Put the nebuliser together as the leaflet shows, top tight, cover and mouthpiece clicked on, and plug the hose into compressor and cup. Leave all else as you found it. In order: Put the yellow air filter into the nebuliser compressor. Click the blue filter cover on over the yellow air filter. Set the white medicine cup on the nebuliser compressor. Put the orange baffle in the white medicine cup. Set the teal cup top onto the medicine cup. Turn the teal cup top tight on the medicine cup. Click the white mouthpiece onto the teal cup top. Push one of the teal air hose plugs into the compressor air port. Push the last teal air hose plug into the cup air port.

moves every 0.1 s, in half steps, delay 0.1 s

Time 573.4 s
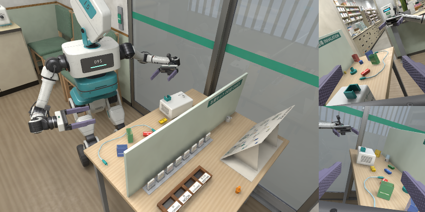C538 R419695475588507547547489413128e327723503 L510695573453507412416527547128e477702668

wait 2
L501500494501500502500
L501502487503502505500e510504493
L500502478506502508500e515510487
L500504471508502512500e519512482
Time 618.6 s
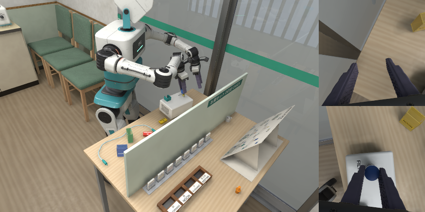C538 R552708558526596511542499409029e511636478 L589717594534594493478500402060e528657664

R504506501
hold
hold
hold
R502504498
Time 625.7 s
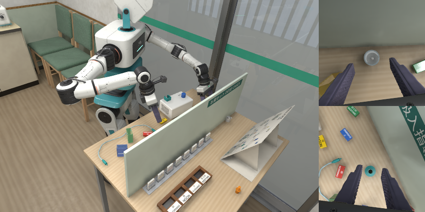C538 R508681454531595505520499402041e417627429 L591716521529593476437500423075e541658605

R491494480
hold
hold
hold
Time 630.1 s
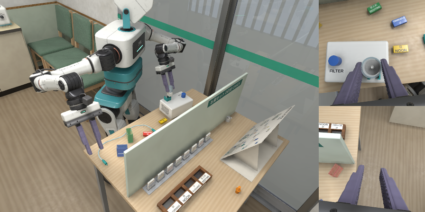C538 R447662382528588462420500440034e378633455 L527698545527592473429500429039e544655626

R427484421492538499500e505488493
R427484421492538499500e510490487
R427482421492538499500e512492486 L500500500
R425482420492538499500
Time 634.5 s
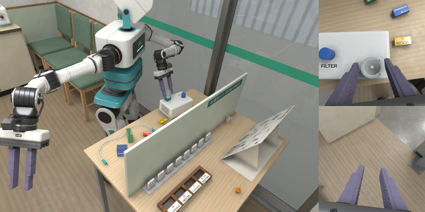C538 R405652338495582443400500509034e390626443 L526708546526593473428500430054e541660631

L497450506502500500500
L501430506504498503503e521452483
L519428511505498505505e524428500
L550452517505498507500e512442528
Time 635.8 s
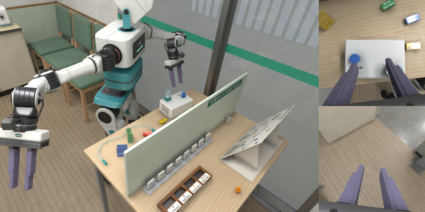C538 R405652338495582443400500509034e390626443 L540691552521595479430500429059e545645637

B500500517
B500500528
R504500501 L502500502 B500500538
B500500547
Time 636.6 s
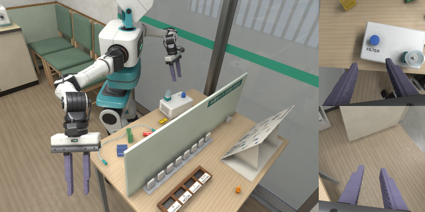C538 R454652335507582443401500488034e417626435 L540691573526595484447500416059e527645657

L499500502 B500500577
R502500501 B500500579
B500500579
B500500578
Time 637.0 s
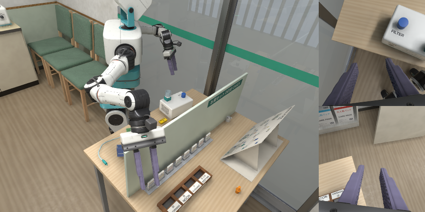C538 R508652344520582446406500465034e448625432 L536691596529595490467500405059e504645674

B500500576
B500500573
B500500568
R499500499 B500500562
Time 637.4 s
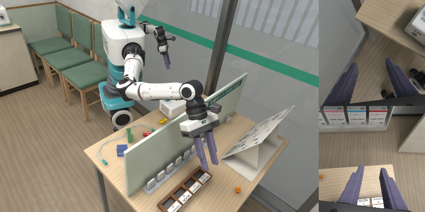C538 R557652366532582452417500445034e479625437 L526691616530595497490500400059e477645685

B500500554
R499500498 B500500546
R497500500 L502500499 B500500537
R497500499 B500500527
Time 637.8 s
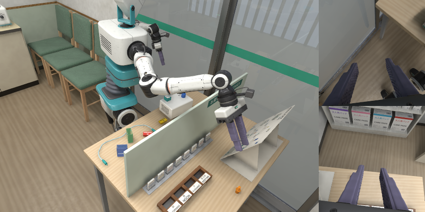C538 R589652388539582458427500431034e500625445 L516691630530595502507500400059e456645690

R498500497 B500500517
R497500495 L501500497
hold
hold
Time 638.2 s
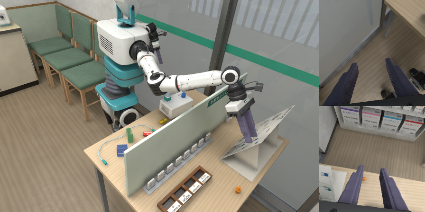C538 R599652396541582461431500427034e506625448 L513692634530595504513500401059e449646690

hold
hold
E498500
E482499
E453498
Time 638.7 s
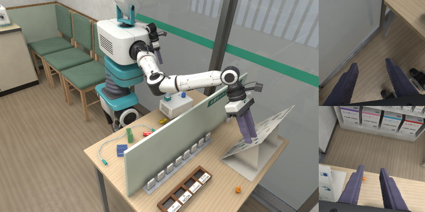C538 R598652396542582461431500427034e506625448 L513692634530595504513500401059e450645690

E419497
E390496
E374495
E373495
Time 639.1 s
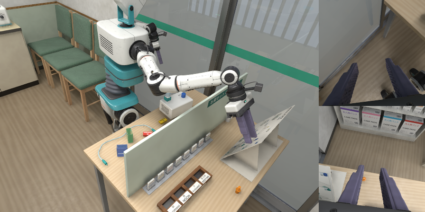C538 R598652396542582461431500427034e506625448 L513691634530595504513500401059e450645690

E390496
E421497
hold
hold
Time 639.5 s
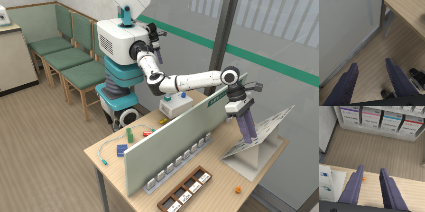C538 R598652396542582461431500427034e506625448 L513691634530595504513500401059e450646690

hold
hold
hold
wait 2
Re496488499
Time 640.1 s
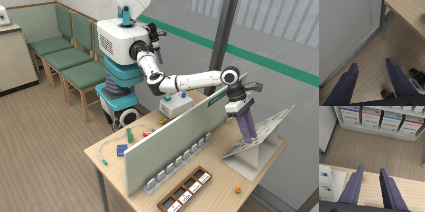C538 R598652396542582461431500427034e506625448 L513692634530595504513500401059e450646690

Re488474500
Re482458500
Re483450503
Re487446505
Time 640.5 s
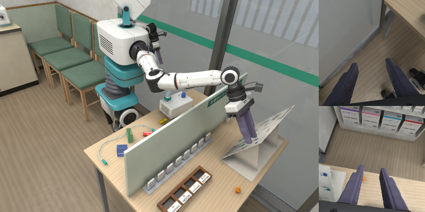C538 R598652396541582461431500427034e504620448 L513691634530595504513500401059e450646690

Re490446508
Re494446511
Re495444515
Re501448516
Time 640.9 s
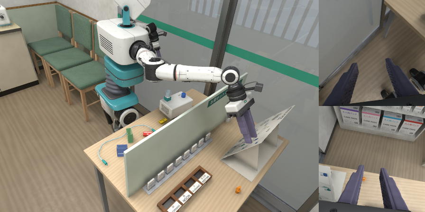C538 R598652396541582461431500427034e501608450 L513691634530595504513500401059e450645690

Re504450519
Re508450522
Re510454522
Re513456525
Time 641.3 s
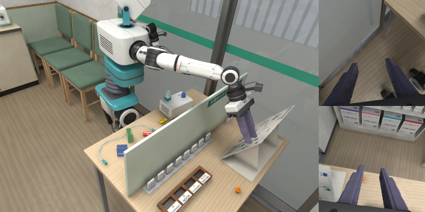C538 R598652396541582461431500427034e502597454 L513692634530595504513500401059e450646690

Re517460526
Re519462526
Re521466527
Re523470529
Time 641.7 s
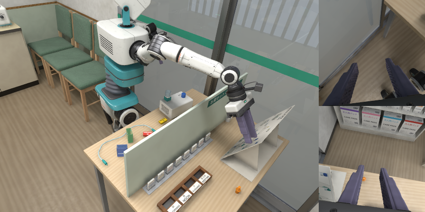C538 R598652396541582461431500427034e506588460 L513691634530595504513500401059e450645690

Re525474528
Re525476528
R500498500e522480523
hold
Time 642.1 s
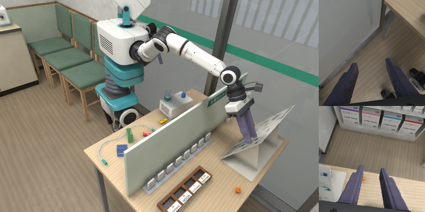C538 R598652396542582461431500427034e511582466 L513691634530595504513500401059e450646690

hold
hold
hold
R502502498498500502500
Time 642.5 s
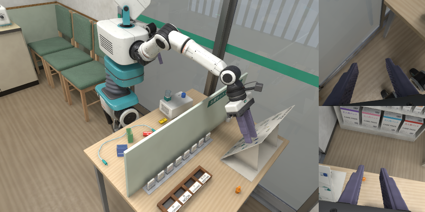C538 R598652396542582461431500427034e512581468 L513691634530595504513500401059e450645690

R504504493493502503500
R506508489489504504500e515502505
R509510486485504505500e517504506
R514510482481504504500e525504509
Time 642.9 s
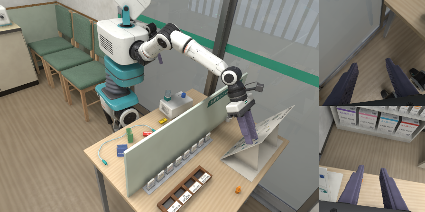C538 R599653394539581456430495428034e514581468 L513692634530595504513500401059e450645690

R520512482479502504500e530506512
R528514485475500503500e534508513
R535518489473496503500e538510514
R542522494475492501500e540514514
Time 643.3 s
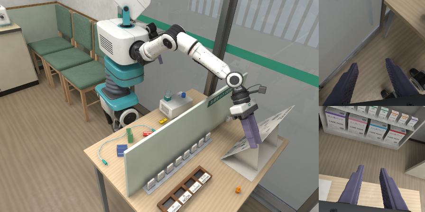C538 R603655390536574443430482431034e521582471 L513692634530595504513500401059e450646690

R546530504477488501500e542518515
R552540517480484500500e542520515
R554552528484478499500e542524515
R550566533490476498500e540530512
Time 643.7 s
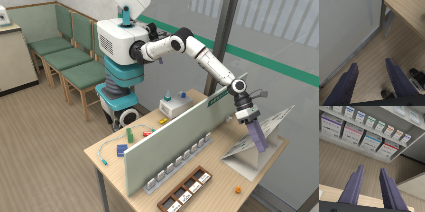C538 R613662391541564434436469430034e530586474 L513691634530595504513500401059e450645690

R537582530501482496500e536536505
R520588523509488494500e529540498
R503592515518492493500e522542492
R489596514521496496500e518542492
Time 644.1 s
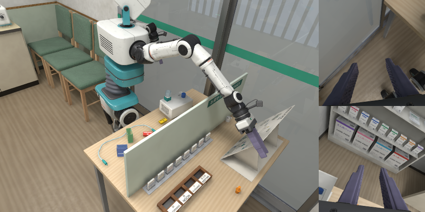C538 R621679398551562440445470422034e538594475 L513691634530595504513500401059e450645690

R476596515525500499500e515540489
R466596515526504503500e509540488
R458586507523508505500e506536489
R453574500524512503500
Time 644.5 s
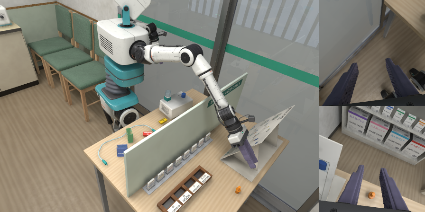C538 R617698401552570451446483418034e541603473 L513691634530595504513500401059e450645690

R453560492522514503500
R457546489518514502500e498524489
R464536488514514501500e494520489
R471526492510512500500e496516489
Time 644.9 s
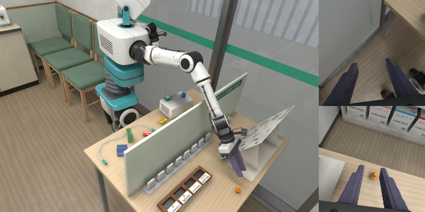C538 R606714400545579460438496422034e541610470 L513692634530595504513500401059e449645690

R479518494508508502500e499510496
R490508498504504501500
hold
hold
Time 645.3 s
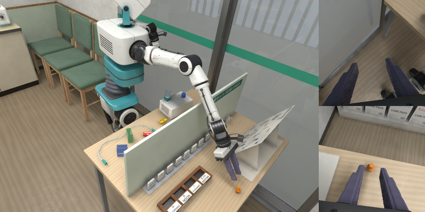C538 R602718398543582462433500426034e540612469 L513691634530595504513500401059e449645690

hold
R500500498
R502498498
R505496497498500498500
R510490492497500495500
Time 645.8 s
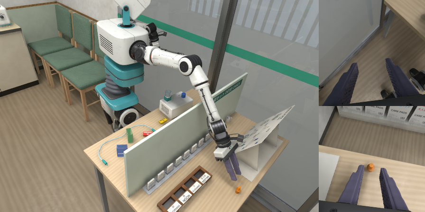C538 R602718398543582461433500426034e541612469 L513692634530595504513500401059e450645690

R513488488495500493500e493500494
R516484483493500492500e491500494
R514482481491500492500e490502490
R513480476490500490500e488500491
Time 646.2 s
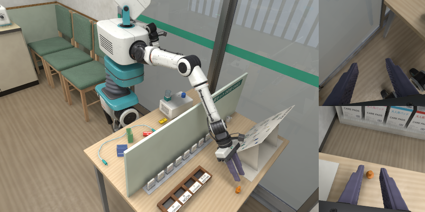C538 R605715395547578458433500426034e539612468 L513692634530595504513500401059e450645690

R509482475489502492500
R505484475491504494500
R501488476493504496500
R496496479492504498500
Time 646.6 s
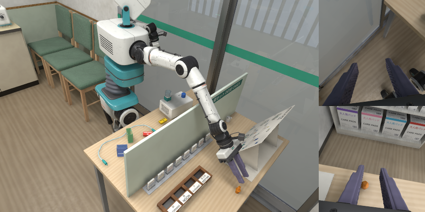C538 R607711390550572452432499427034e536612465 L513691634530595504513500401059e450646690

R492502482494506501500
R490508488497506504500e491510494
R489514496501504506500e491510492 Le500498502
R489522506505502507500e488512489
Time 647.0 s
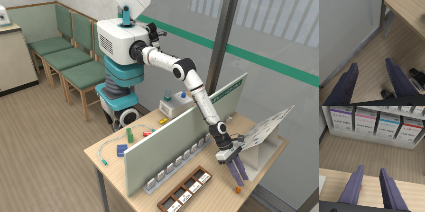C538 R605712387547571448429496430034e533614463 L513691634530595504513500401059e450645690

R489526514509500508500e493512492
R492524517509498508500e495510495
R497524524509496508500e491510492
R501524527511496506500e493512492
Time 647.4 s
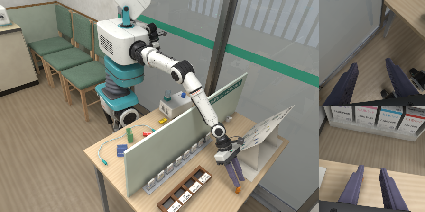C538 R603717390543577452429496429034e532617461 L513692634530595504513500401059e450645690

R503520525511494504500e496508497
R503516523509494504500e495506497
R502512519506496501500e496504497
R503508515504498501500
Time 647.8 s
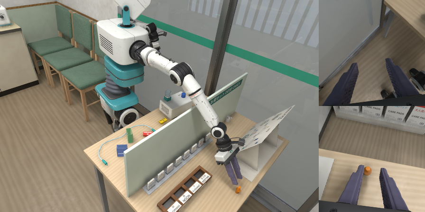C538 R603721395542581460432499427034e530619460 L513691634530595504513500401059e450645690

R503504507502498500500
R502500502
hold
hold
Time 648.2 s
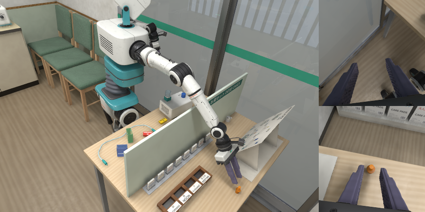C538 R604722397543582461433500426034e530619459 L513691634530595504513500401059e450645690

R508512491
R513526484500500500497
R517534487
R515530487
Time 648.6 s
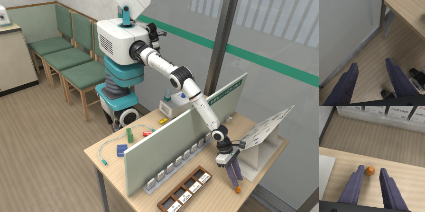C538 R606726395543582462433500426034e531624459 L513691634530595504513500401059e450645690

R513528486500500500497
R513522488
R508514493
hold
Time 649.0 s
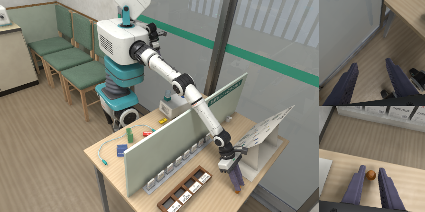C538 R609731393543582462433501426028e535634462 L513691634530595504513500401059e449645690

hold
hold
R500500500500500500481
hold
hold
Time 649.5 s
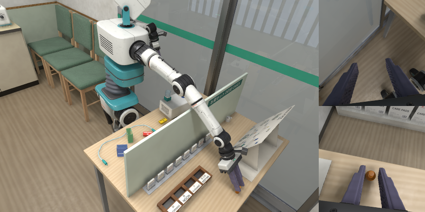C538 R608732393543582462433500426028e535635462 L513692634530595504513500401059e450645690

hold
R500496500
R498480502
R495458505
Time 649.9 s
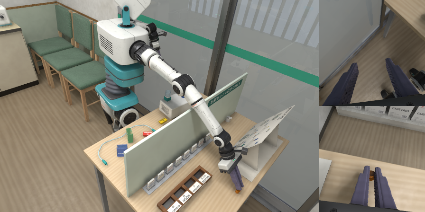C538 R608731393543582462433500426010e535635462 L513692634530595504513500401059e450645690

R490434508
R489416512
R490404516
R492402521
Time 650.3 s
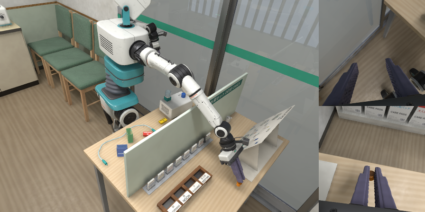C538 R607718394543582461433500426010e529620459 L513692633530595504513500401059e450645690

R492402521
R490404518
R490404518e465432509
R490404518e463438511
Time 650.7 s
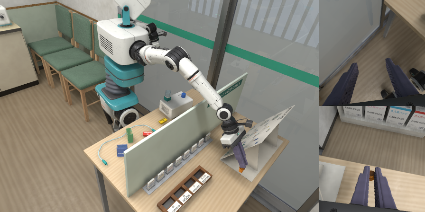C538 R604694399543582461433500426010e524601460 L513692634530595504513500401059e450645690

R490402518e464442515
R490402518e466446517
R492404519e466450517
R492406519e468456518
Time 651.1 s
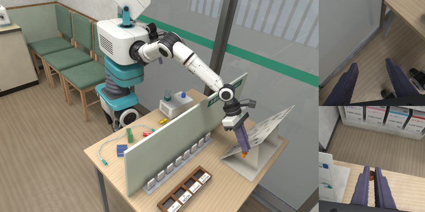C538 R602672403543582461433500426010e516588464 L513692634530595504513500401059e450645690

R492412517e472462519
R493422515e474470515
R494442511e481480510
R496462507e488488508
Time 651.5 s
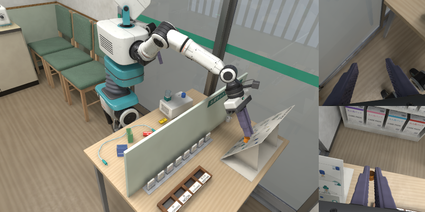C538 R601656406543582462433500426010e509579468 L513691634530595504513500401059e450645690

R500482502
hold
hold
hold
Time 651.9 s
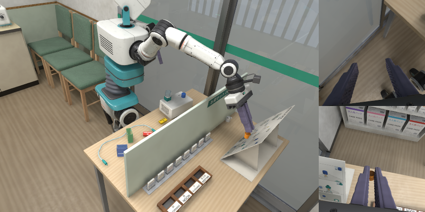C538 R600651407543582462433500426010e508578469 L513692634530595504513500401059e450645690

hold
Re491510486
Re479524473
Re476532466
Re476536466
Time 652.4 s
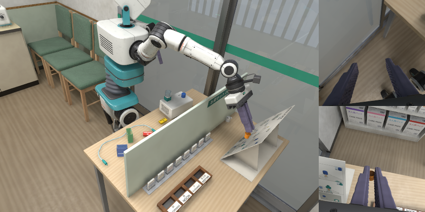C538 R600651407543582462433500426010e506580466 L513692634530595504513500401059e450645690

R500500500e480538467
Re482542468
Re484546468
Re488550471
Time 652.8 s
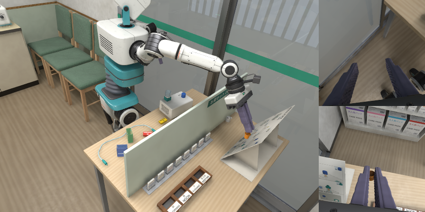C538 R600651407543582462433500426010e501588459 L513691634530595504513500401059e449645690

Re491552474
R500500500e495554474
Re499556477
Re502558480
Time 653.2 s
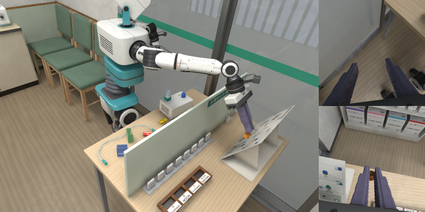C538 R600651407543582462433500426010e499600452 L513691634530595504513500401059e449645690

Re508558483
Re509556488
Re512556490
Re516556493
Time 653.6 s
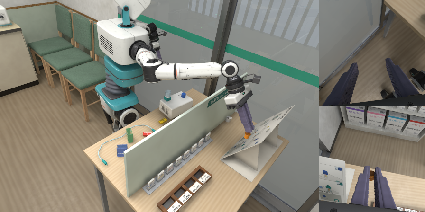C538 R600651407543582462433500426010e500612449 L513692634530595504513500401059e449645690

R500502500e519552496
Re515540499
hold
hold
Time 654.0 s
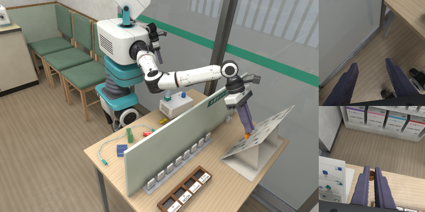C538 R600651407543582462433501426010e503623448 L513691634530595504513500401059e449645690

hold
hold
B500500498
B499500492
